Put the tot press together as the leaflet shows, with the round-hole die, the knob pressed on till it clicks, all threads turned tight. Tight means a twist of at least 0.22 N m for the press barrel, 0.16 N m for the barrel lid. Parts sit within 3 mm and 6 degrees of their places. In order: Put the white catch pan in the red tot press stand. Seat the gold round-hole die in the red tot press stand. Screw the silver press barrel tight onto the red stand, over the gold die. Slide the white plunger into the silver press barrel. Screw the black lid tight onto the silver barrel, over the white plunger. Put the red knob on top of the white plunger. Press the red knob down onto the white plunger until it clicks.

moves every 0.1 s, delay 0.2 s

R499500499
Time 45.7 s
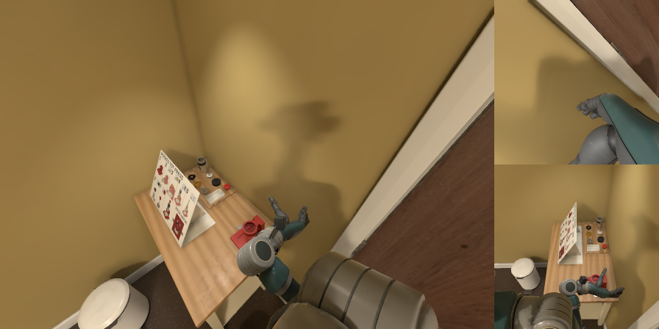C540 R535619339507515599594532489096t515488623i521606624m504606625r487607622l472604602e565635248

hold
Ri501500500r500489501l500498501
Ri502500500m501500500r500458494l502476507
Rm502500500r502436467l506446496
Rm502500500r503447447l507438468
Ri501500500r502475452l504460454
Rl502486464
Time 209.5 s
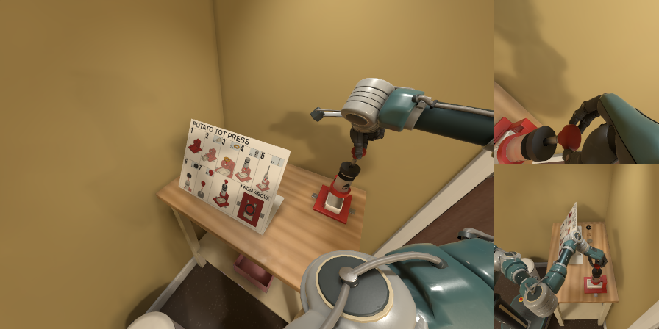C540 R587575358530595493552489585031t515521624i524569625m506565626r490543556l478542551e607530271

R499502499
hold
hold
R499500499
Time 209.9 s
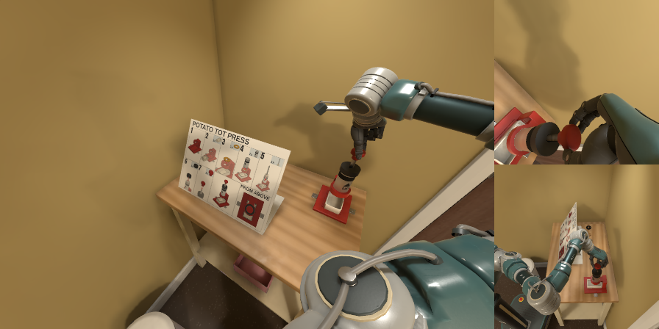C540 R587576358524596484552501585031t515521624i524569625m506565626r490543556l478542551e607530274

hold
Rt502516497
hold
R499499499
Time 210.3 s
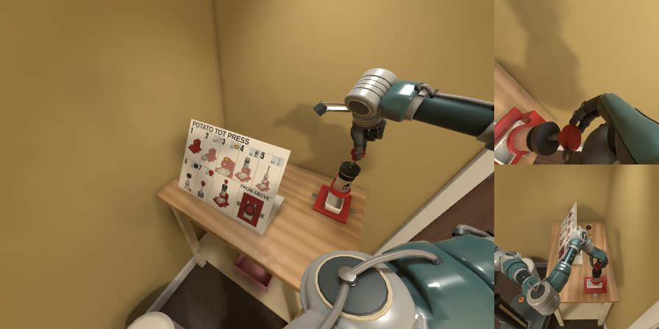C540 R587577358524596484552501585031t515521624i524569625m506565626r490543556l478542551e607530273

hold
hold
R499499499t501508499i499496499m500497499
Rt499500500i500499500m500499500
Rt500499500i500501500m500501500
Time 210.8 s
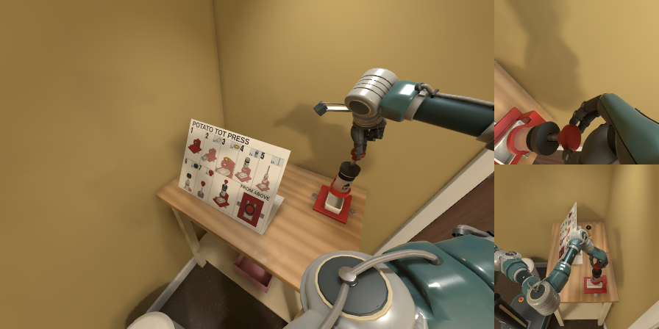C540 R587576358525596484552501585031t515521624i524569625m506565626r490543556l478542551e607530273

R499499499500500501500t500499500i500502500m500502500
R499495499502500504500t500498500i500503500m500503500
R500491498505500507500t500498500i500503500m500503500
R500489498507500510500t500496500i500505500m500509500r500498504l500499503
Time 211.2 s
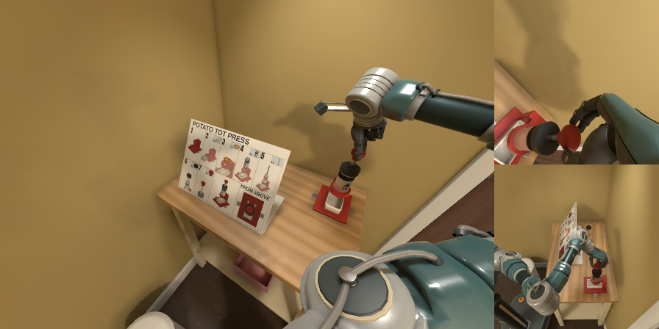C540 R587576357522596485552501585036t515519624i524571625m506567626r490543556l478542551e607530272

R501490498508500512500t500499500
R501492498508500513500m501506499r500498507l501498506
R501494498507501511500r500500504l500499504
R500496499505500507500r500500503l500500502
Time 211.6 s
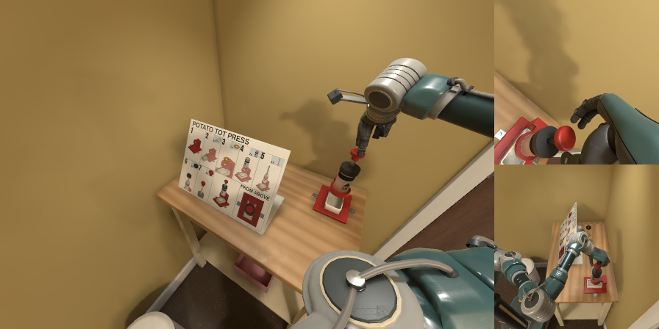C540 R587572357506600496552500586044t515516624i524576625m506576626r490541560l478540554e610535265

R499498500502500503500r500500502l500500502
Rr500500502
Rr500500502
Rr500500502l501500502
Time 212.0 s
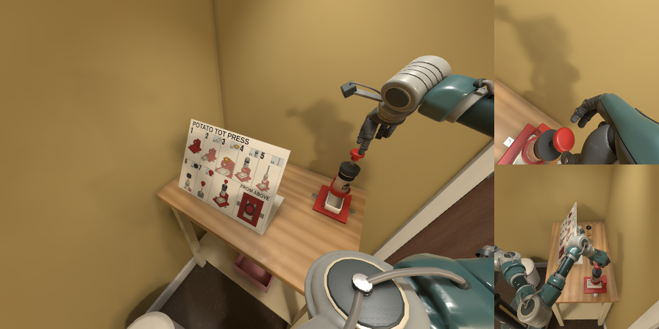C540 R587571357499600500552500585044t515517624i524576625m506576625r490541563l478540557e610537262

hold
R501500504r500499501
R505499512r500499501
R507500516
R506502514
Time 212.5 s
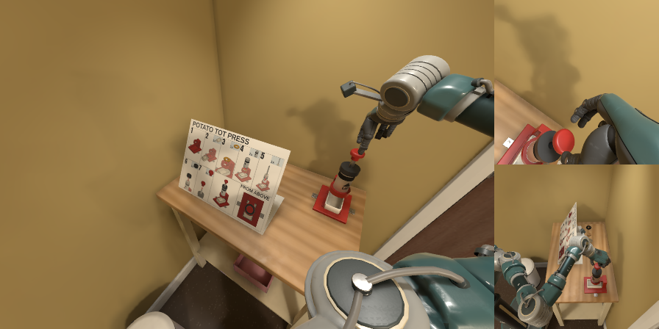C540 R588571359500600500552500585044t515517624i524576625m506576625r490541566l479539559e611537263

R503505508
R501506503
R499507500
R499507499
